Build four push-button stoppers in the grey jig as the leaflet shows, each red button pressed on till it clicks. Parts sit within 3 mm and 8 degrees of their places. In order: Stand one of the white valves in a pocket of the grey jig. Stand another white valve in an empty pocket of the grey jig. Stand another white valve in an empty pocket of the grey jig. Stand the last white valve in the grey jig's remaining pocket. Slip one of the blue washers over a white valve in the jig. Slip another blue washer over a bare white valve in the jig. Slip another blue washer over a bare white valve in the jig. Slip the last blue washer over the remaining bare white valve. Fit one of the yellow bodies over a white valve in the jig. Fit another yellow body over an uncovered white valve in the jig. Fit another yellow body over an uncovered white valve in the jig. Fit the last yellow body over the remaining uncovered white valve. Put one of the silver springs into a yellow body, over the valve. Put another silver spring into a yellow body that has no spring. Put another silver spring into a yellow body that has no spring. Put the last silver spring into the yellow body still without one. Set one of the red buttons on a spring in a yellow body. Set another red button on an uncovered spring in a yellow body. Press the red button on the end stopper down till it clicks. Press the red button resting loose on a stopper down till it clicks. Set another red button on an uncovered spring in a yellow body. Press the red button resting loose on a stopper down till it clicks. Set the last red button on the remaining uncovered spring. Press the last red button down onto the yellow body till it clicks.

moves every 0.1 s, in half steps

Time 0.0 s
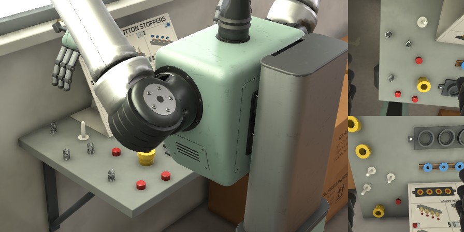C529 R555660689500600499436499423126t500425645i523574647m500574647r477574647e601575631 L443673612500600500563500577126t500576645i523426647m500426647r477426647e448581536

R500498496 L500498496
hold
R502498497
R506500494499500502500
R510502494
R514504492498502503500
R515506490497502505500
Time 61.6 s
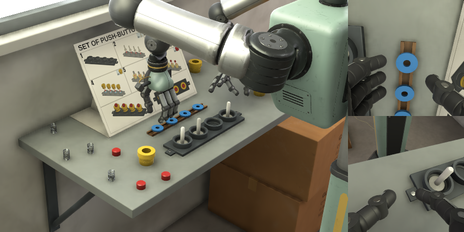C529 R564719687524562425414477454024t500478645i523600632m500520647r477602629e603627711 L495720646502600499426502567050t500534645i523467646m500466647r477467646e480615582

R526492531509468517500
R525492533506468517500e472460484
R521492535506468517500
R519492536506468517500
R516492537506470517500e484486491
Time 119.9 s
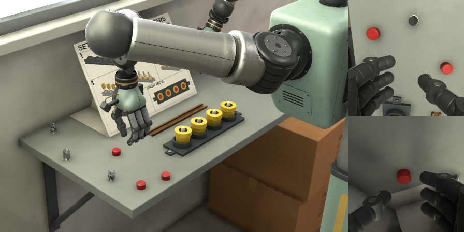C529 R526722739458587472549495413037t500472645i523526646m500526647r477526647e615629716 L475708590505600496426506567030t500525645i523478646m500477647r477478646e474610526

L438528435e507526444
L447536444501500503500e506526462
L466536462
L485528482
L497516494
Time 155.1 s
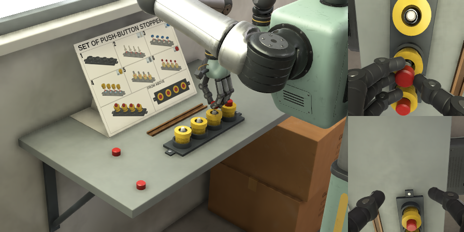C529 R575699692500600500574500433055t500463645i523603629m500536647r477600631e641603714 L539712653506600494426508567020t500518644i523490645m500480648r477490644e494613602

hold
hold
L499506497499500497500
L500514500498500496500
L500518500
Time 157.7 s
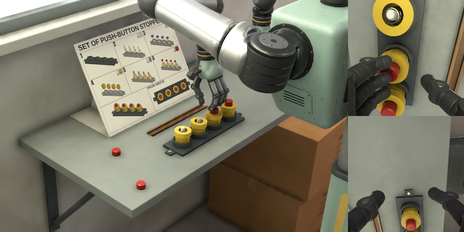C529 R575699692500600500574500433055t500463645i523603629m500536647r477600631e641603714 L534715657509599492426512566038t500528645i523474647m500473645r477474646e495616603

L500510496
L499494495
L492478491m500501503
L467474477
L439478458503500502500m500501500e463476449
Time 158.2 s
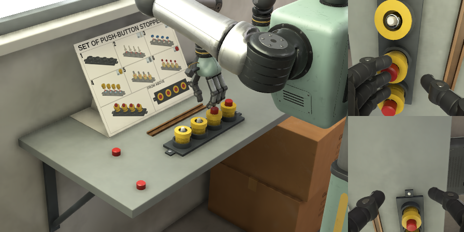C529 R575699692500600500574500433055t500463645i523603629m500536647r477600631e641603714 L532713656508599492426511567037t500528645i523474647m500473648r477474646e492613600

L420486442m500500499
L413492439502500501500
L410496439
L410496439502500501500
L410498439501500503500
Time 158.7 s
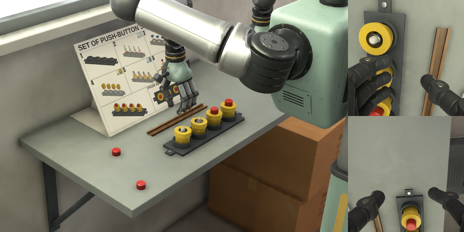C529 R575699692500600500574500433055t500463645i523603629m500536647r477600631e641603714 L507710639507600494426509567037t500528645i523474647m500473647r477474646e479610579

L410498439501500503500e473492427
L410500439e478492430
L409502438501500503500e481498429
L410508439e484506435
L411512442502500501500e487510442
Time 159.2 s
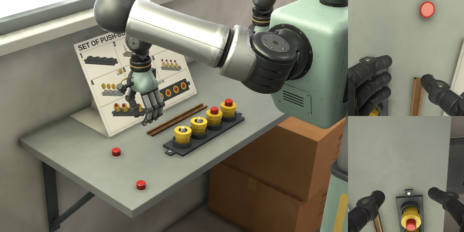C529 R575699692500600500574500433055t500463645i523603629m500536647r477600631e641603714 L482711622505600495426507567037t500528645i523474647m500473647r477474646e473609558

L415522444e489514450
L428530449502500504500e492516461
L453534466
L477530484
L492518493
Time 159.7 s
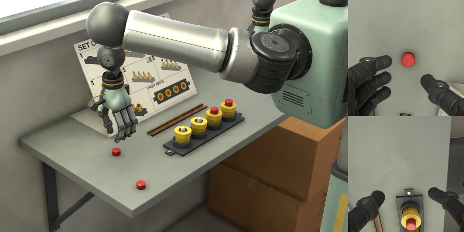C529 R575699692500600500574500433055t500463645i523603629m500536647r477600631e641603714 L465719611504600497426505567037t500528645i523474647m500473647r477474646e471613549

hold
hold
hold
L501530498
L502560497
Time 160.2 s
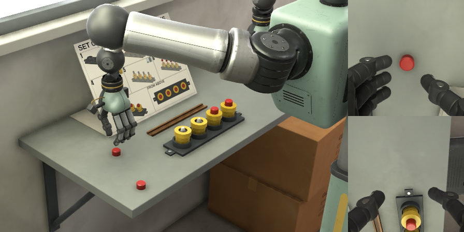C529 R575699692500600500574500433055t500463645i523603629m500536647r477600631e641603714 L465722611504600496426505567037t500528645i523474647m500473647r477474646e471615549

L502554497
L501532498t500499500i500502500m500503500r500501500
L503518499t500495500i500505500m500506500r500505500
L503512499500498500500t500492500i500508500m500509500r500508500
Lt500490500i500510500m500511499r500510500
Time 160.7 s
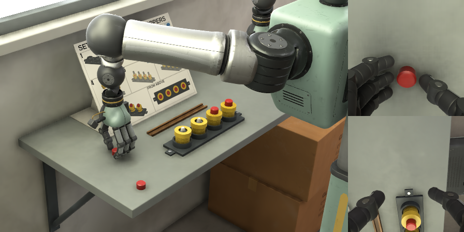C529 R575699692500600500574500433055t500463645i523603629m500536647r477600631e641603714 L465732611504600496425506566029t500525645i523478647m500478647r477477646e470621551

L500500500t500490500i500507500m500506499r500510500
Lt500501500i500505500m500501500r500505500
L500498500t500499500i500501500m500502500r500501500
Lt500496498i500501499m500505498r500500499
L501496498t500491497i500503499m500507498r500502499
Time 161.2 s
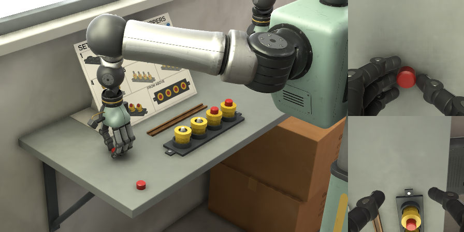C529 R575699692500600500574500433055t500463645i523603629m500536647r477600631e641603714 L465732611504600496425505566023t500521645i523485646m500481647r477485646e470621552

L503478499t500488496i500504499m500508498r500504499
L508454502m500508498r500503499
L528442511i500503499m500510497e505466503
L551442520m500512496r500502499
L571450529498500499500m500513496
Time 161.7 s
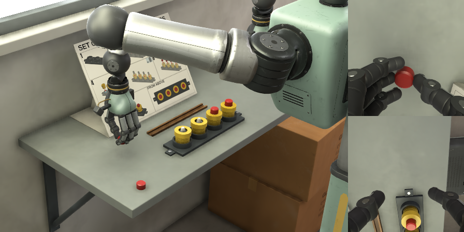C529 R575699692500600500574500433055t500463645i523603629m500536647r477600631e641603714 L471721614504600497425505566020t500517644i523489645m500479648r477489645e471614551

L587462536r500501500
L593472539498500499500
L593478539
L595484539498502496500e516490565
L595488539e520492569
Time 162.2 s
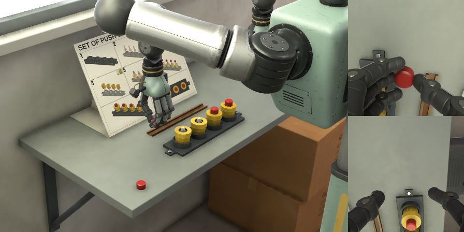C529 R575699692500600500574500433055t500463645i523603629m500536647r477600631e641603714 L496714625505600495426507567020t500517644i523490645m500479648r477489645e474611564

L594492540e524498571
L595494539
L592496537498500499500
L582496533
L563498527
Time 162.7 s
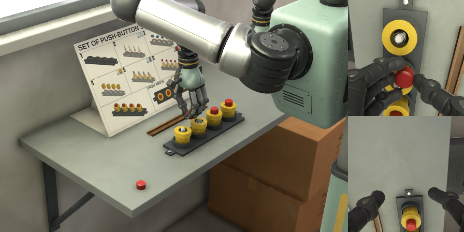C529 R575699692500600500574500433055t500463645i523603629m500536647r477600631e641603714 L521712637506600494426508567020t500517644i523490645m500479648r477489645e482611584

L539498516501500498500
L519498506
hold
Lt500493498m500514495
hold
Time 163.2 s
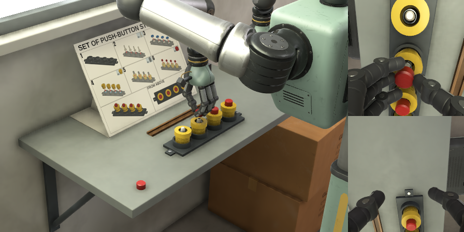C529 R575699692500600500574500433055t500463645i523603629m500536647r477600631e641603714 L526712639506600494426509567020t500517644i523490645m500480648r477489645e484612587

hold
hold
L501508498498500499500
L501516498498500496500
L501518498
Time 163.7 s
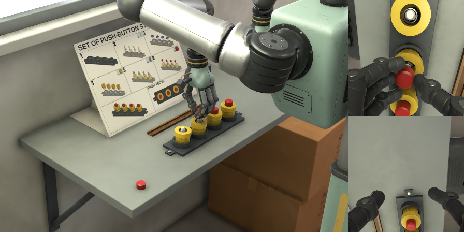C529 R575699692500600500574500433055t500463645i523603629m500536647r477600631e641603714 L526714639508599493426510567020t500518644i523490645m500480647r477489645e484613588

L498516499t500494498m500510497
L499512497t500498499m500503499
L499508497t500501500m500499500
Li500499500r500499500
Lt500501500i500498500r500498500
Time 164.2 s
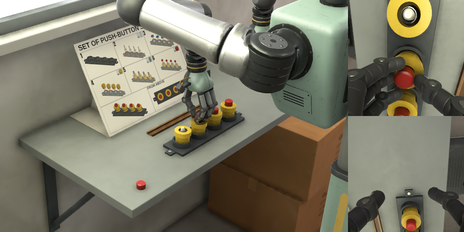C529 R575699692500600500574500433055t500463645i523603629m500536647r477600631e641603714 L526717639508599493426511566023t500519644i523490645m500478648r477489645e483615589

Lt500502500m500499500
Lt500504500i500496500m500497500r500496500
Lt500507500i500490501m500494499r500490501
L501496498t500508500i500487501m500494499r500488501
L499482497i500489501m500497499r500490501
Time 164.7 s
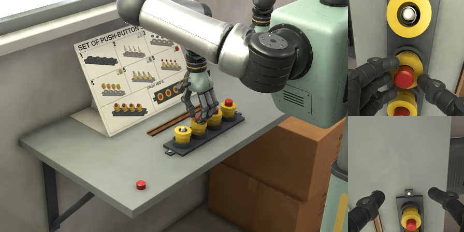C529 R575699692500600500574500433055t500463645i523603629m500536647r477600631e641603714 L526717639508599493426511566034t500525645i523480646m500473647r477480646e483615589

L495470501m500500499r500494501
L483476513m500501500r500497501
L474492522e508490509
L481504517r500499500
L495510504r500499500
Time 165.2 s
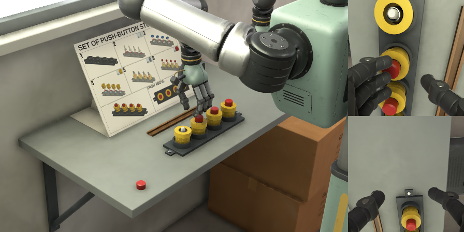C529 R575699692500600500574500433055t500463645i523603629m500536647r477600631e641603714 L522713643508599493426511566037t500528645i523474646m500473647r477474647e484612589

L500516496
L500518496
L500516496
hold
hold
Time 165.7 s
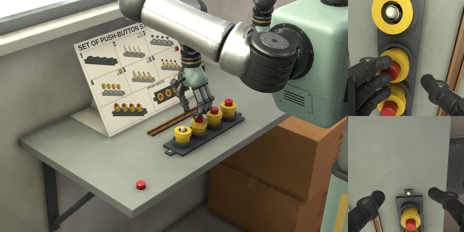C529 R575699692500600500574500433055t500463645i523603629m500536647r477600631e641603714 L522715643509599493426511567037t500528645i523474646m500474645r477474647e484613589

L499496495m500500502
L495478488
L482474462
L469478434
L459486414501500503500
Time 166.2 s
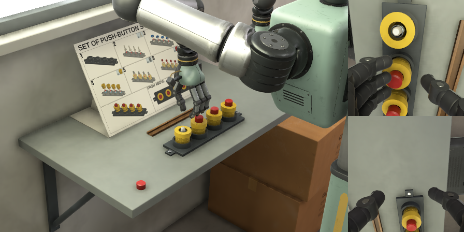C529 R575699692500600500574500433055t500463645i523603629m500536647r477600631e641603714 L518711636508599493426511566037t500528645i523474646m500473647r477474647e480611581

L454492404501500503500
L452494403502500501500e470490400
L452496403502500501500
L454498404
L455500402501500503500
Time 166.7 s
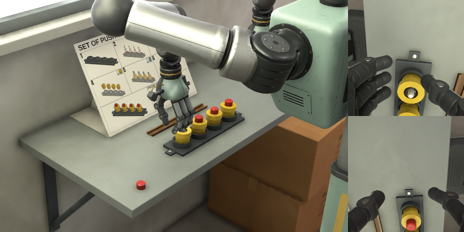C529 R575699692500600500574500433055t500463645i523603629m500536647r477600631e641603714 L505710610506600495426508567037t500528645i523474646m500473647r477474647e472610552

L454500404
L454502404
L452508403502500501500e513520385
L454514407e520524389
L457522411501500503500e524532398
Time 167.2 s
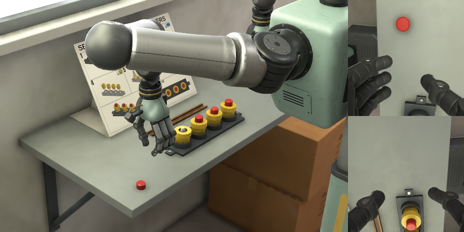C529 R575699692500600500574500433055t500463645i523603629m500536647r477600631e641603714 L492712583505600496426506567037t500528645i523474646m500473647r477474647e475615519

L463528424
L476532449
L487532474
L496518491
hold
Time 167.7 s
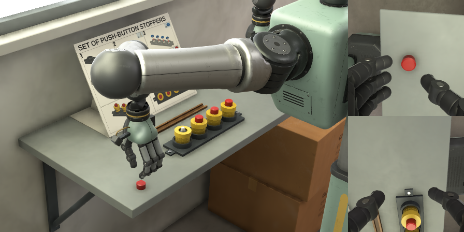C529 R575699692500600500574500433055t500463645i523603629m500536647r477600631e641603714 L486720571505600496426506567037t500528645i523474646m500473647r477474647e479622506

hold
hold
hold
L502498501
hold
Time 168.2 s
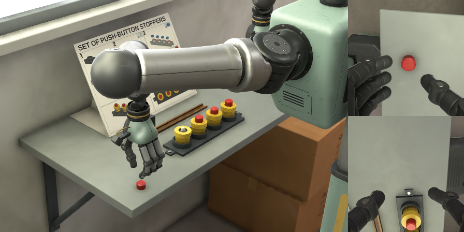C529 R575699692500600500574500433055t500463645i523603629m500536647r477600631e641603714 L486720571504600496426506567037t500528645i523474646m500473647r477474647e479622507

hold
L503498499
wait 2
L502530501502500501500
L500560500
L501554498
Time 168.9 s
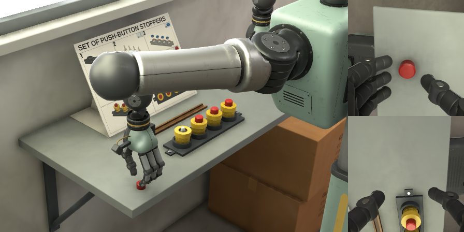C529 R575699692500600500574500433055t500463645i523603629m500536647r477600631e641603714 L486728571504600496426506567037t500528645i523474646m500473647r477474647e478624508

L501532498t500499500i500501500m500503499r500502500
L503518499t500495500i500504500m500506499r500505500
L503512499t500492500i500507501m500509500r500509500
Lt500489500i500510500m500511500r500511500
L500500500t500494500i500504500m500503500r500501500
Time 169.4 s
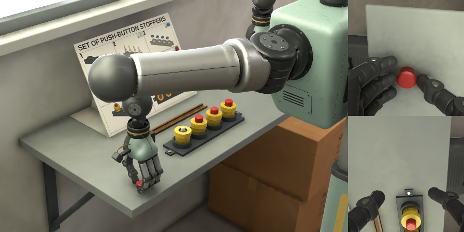C529 R575699692500600500574500433055t500463645i523603629m500536647r477600631e641603714 L486732571504600496426505567022t500521645i523482646m500482647r477483647e477626510

L499498502t500497499m500501499r500501499
Lt500494498i500501499m500504498r500502499
Lt500492497i500503499m500507498r500505499
L503496499m500507498r500504499
L502478501t500492497i500504499m500509498r500504499
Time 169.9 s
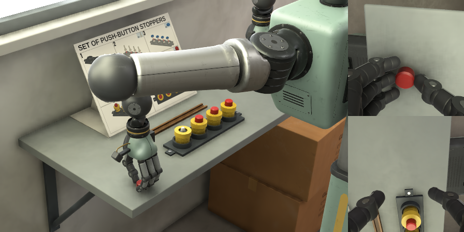C529 R575699692500600500574500433055t500463645i523603629m500536647r477600631e641603714 L486731571504600496426505567021t500518644i523484645m500480647r477486645e477626510

L504458505m500510497
L512446519
L523444536t500493498m500511497
L533452556498500499500r500501500
L540460571
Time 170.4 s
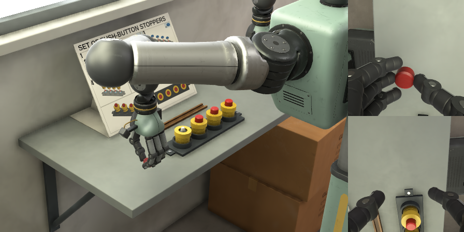C529 R575699692500600500574500433055t500463645i523603629m500536647r477600631e641603714 L491718582504600497426505567020t500518644i523487645m500480647r477488645e475620516

L545468579498500499500e479466601
L547476582499500497500e487466608
L546482584499500497500
L545488581
L549490583498500499500
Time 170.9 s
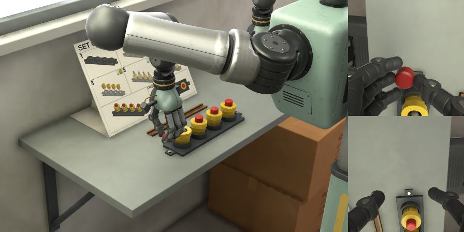C529 R575699692500600500574500433055t500463645i523603629m500536647r477600631e641603714 L503713605505600495426507567020t500518644i523487645m500480647r477488645e471613544

L547494582
L545496579501500498500
L538496570501500498500e517496579
L528498551e514498559
L519498532e512500539
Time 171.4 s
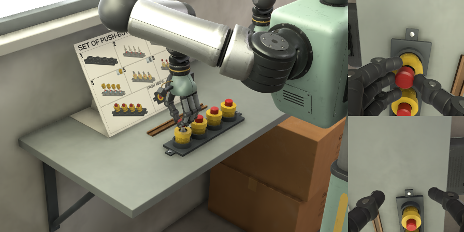C529 R575699692500600500574500433055t500463645i523603629m500536647r477600631e641603714 L513712624506600494426509566020t500518644i523487645m500480647r477489645e475612568

L509498512i500501500m500512496r500501500
hold
L501498498
hold
L501500498
L499508497499500497500
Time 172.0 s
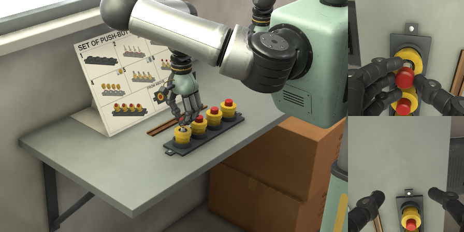C529 R575699692500600500574500433055t500463645i523603629m500536647r477600631e641603714 L514712625506600495426508566020t500518644i523488645m500480647r477489645e476612570

L499516497498500496500
L499518497499500497500
L501516498t500495498m500509497
L501512498t500498499m500503499
L501508498t500501500m500499500
